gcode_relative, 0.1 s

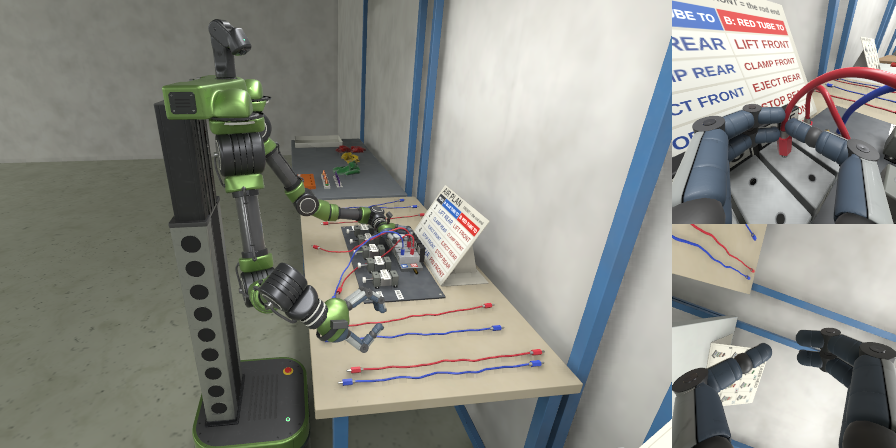R 406 -611 281, 97 18 -17, 8 42 91, 23, tips 0 -21 129, 12 20 131, -12 20 130. L 694 111 107, 71 -71 -6, -71 -70 -9, 2, tips 0 10 129, 12 -8 131, -12 -11 130. Base. Camera 229 -1274 804, 10 91 -40, 99 -11 0

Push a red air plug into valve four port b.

T1 G91 G1 X0.0 Y0.0 Z0.0 A0.0 B0.0 C0.0 S23.6
T2 G91 G1 X1.5 Y0.0 Z-3.2 A0.7 B0.7 C0.0 S0.0
T2 M100 (index) 0.0 1.0 0.0
T2 M100 (middle) 0.0 1.0 0.1
